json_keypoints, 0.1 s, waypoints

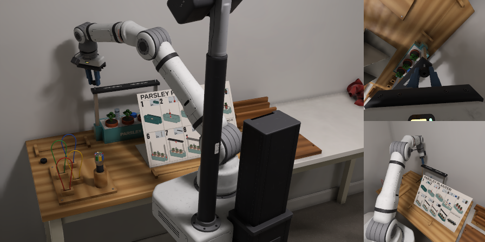R 733 149 276, 11 -14 -98, 82 57 1, 24. Base. Camera -875 784 984, 74 -50 -46, -55 -84 3
{"arm": {"points": [719.9, 166.5, 393.7, 714.5, 136.7, 275.5, 750.8, 162.2, 275.7]}, "base": [0.0, 0.0, 0.000]}

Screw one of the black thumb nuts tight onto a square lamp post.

{"arm": {"points": [721.0, 166.0, 374.3, 725.3, 143.3, 256.1, 741.9, 154.7, 256.2]}, "base": [-0.1, 0.0, -0.001]}
